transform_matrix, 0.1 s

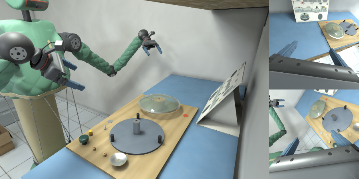R 626 -162 1134, 12 78 -62, 79 -45 -41, 110. L 578 629 1086, 70 -38 -61, -49 -87 -2, 110. Base. Camera 1123 -538 1325, -49 78 -39, 85 53 -3
right matrix: 0.600 0.790 0.124 0.626 0.436 -0.454 0.777 -0.162 0.670 -0.412 -0.617 1.134; gripper: 0.110
left matrix: 0.525 -0.488 0.697 0.578 -0.307 -0.873 -0.379 0.629 0.793 -0.015 -0.608 1.086; gripper: 0.110
base: 0.000 0.000 0.000

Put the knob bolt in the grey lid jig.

right matrix: 0.599 0.791 0.124 0.624 0.437 -0.453 0.777 -0.160 0.671 -0.411 -0.618 1.136
left matrix: 0.526 -0.487 0.697 0.577 -0.306 -0.873 -0.379 0.631 0.794 -0.014 -0.608 1.086
